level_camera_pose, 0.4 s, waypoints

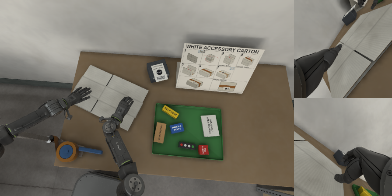R -123 985 306, 25 82 52, 35 -57 74, 39, tips 13 13 104, 18 65 106, 3 66 105, -10 66 102, -23 68 92. L -396 1019 325, 3 99 11, -60 10 -79, 25, tips 47 -88 62, 23 -121 81, 4 -129 86, -14 -119 85, -34 -103 71. Base. Camera 1066, 0 95 32, 100 0 0
R469746326525582552535443574039t500500500i500500500m500500500r500500500l500500500 L401755331503599511440510421025t500500500i500500500m500500500r500500500l500500500 B500500500

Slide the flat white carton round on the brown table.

R469755326525582552535443574040 L401764332503599511439510421025i499500500r499497497
